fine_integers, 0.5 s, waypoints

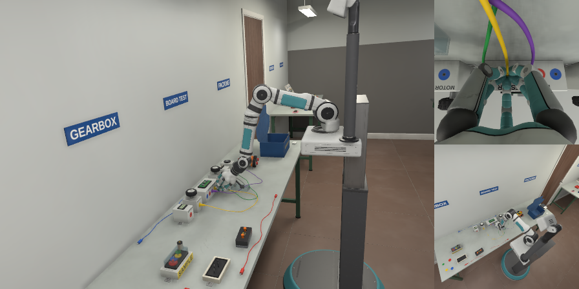R 673 113 48, 70 0 -71, 58 59 57, 5, tips 0 -12 146, 14 -3 147, 8 8 145, -4 7 143, -7 -5 144. Base. Camera -27 1761 843, 37 -89 -28, -93 -36 -8
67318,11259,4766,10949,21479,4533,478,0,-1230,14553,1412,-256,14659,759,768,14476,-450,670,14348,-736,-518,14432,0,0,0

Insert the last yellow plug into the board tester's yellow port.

68640,11232,4742,10955,21387,4562,0,0,-84,13897,-475,147,13546,-317,-406,13503,242,-295,13585,545,155,13526,13,-4,0
